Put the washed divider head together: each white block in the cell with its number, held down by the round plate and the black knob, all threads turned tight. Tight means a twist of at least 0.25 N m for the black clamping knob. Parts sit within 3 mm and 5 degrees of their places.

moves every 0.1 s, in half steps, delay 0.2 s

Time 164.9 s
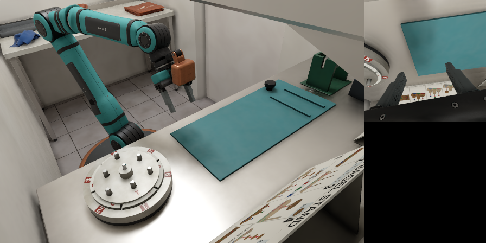C538 R494614420535586463572501570075

R621516608513440518500
R622514606511440519500
R624514602511440522500
R625514601509440522500
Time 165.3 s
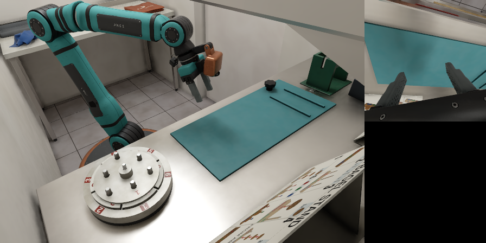C538 R513617439534592481544502590075

R629516598506440521500
R629514595504440522500
R631514592502440522500
R634514589500442522500
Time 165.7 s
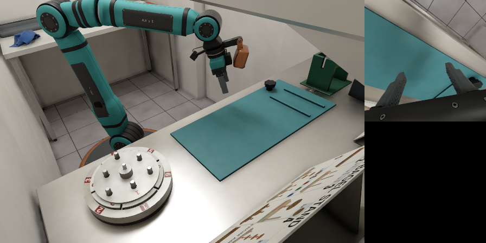C538 R534619455526596496511501599075

R637514585497442520500
R635514581495442519500
R632514577493444519500
R623512568494448517500
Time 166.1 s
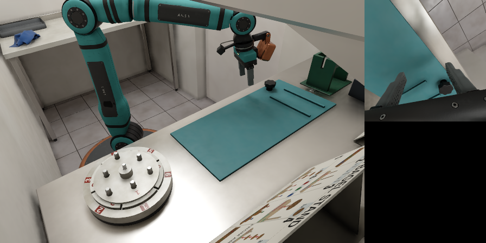C538 R556621470513599503477501597075

R598510555494460513500
R572506540495470509500
R539502521497484505500
hold
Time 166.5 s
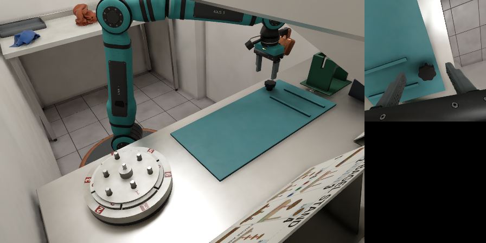C538 R577623482502600501448500586075

R503498502
hold
hold
hold
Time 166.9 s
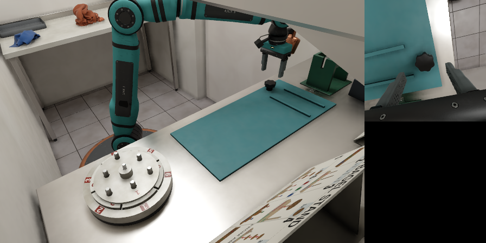C538 R582624485500600500442500582075

hold
R496496499
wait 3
R498516499
R498534499
R498552499
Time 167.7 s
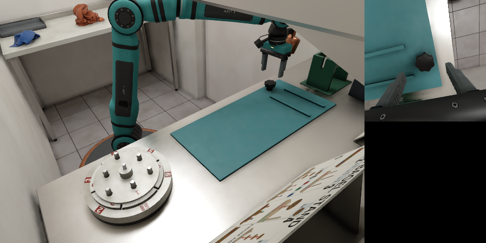C538 R582624485500600500442500582075

R498554499500498500500
R496550499
R497542500
R497530500
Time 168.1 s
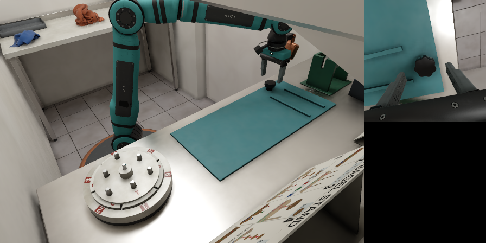C538 R582631484500600500442500582075

R497522500501500498460
R498510499501500498460
R497502500500500500460
R497500500500500500490
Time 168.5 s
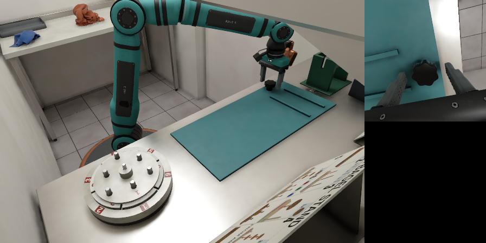C538 R582638484500600500442500581063

R497496500500500500490
R496484499500500500490
R492466494500498500500
R477446481500496500500
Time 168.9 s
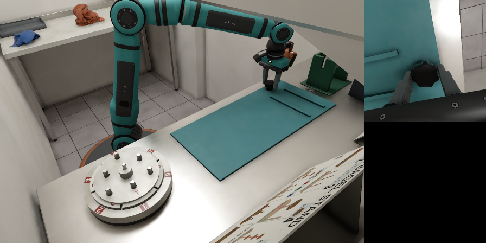C538 R582638484500600500442500581046

R458432465500492500500
R432430440500486500500
R410436420500480500500
R393452404500478500500
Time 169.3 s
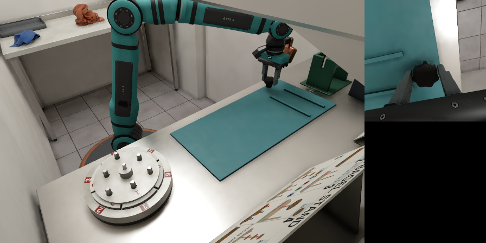C538 R580631482500600500440500580046

R385464397500476500500
R382476395499476501500
R381484392499474501500
R381488392497474500500
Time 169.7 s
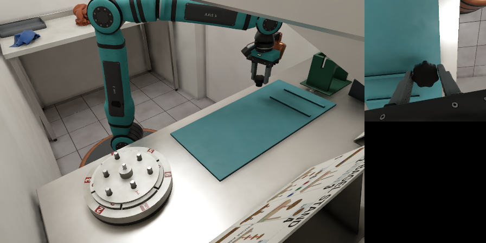C538 R564623467500600501431500572046

R381490392497474500500
R379490392498474501500
R380490393498474501500
R379490392498474501500
